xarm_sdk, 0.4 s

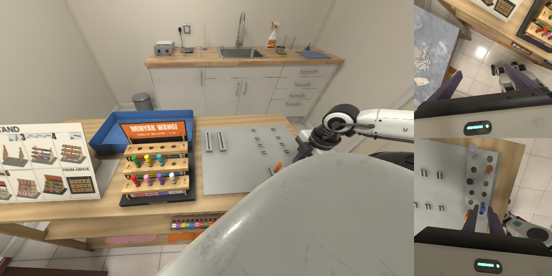R 156 -496 83, 0 0 -100, -84 55 0, 28. L 380 330 324, 0 0 -100, 0 -100 0, 128. Base. Head -37 45. Camera 135 -49 557, 56 -43 -71, -60 -80 0
right.set_servo_cartesian([155.7, -495.9, 83.0, 179.8, 0.0, -123.3])
right.set_gripper_position(184)
left.set_servo_cartesian([380.0, 330.1, 324.1, 179.9, 0.0, 0.1])
left.set_gripper_position(850)
base.move(0.0, 0.0, 0.0)
head.move(-37.1, 45.0)

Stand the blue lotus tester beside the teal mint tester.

right.set_servo_cartesian([155.6, -495.9, 67.3, 179.7, -0.1, -123.1])
left.set_servo_cartesian([380.1, 330.1, 324.1, 180.0, 0.0, 0.1])
base.move(-0.2, 0.0, 0.0)
